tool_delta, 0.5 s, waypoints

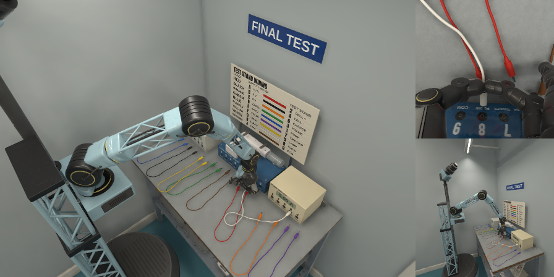R 162 1297 938, 1 100 1, -64 0 77, 0, tips 0 -12 159, 30 95 176, 0 8 161, -30 95 177. Camera 1326, -3 69 72, 100 4 0

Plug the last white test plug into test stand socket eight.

R490498501500500499500t500506496i500500500m500490494r500500500
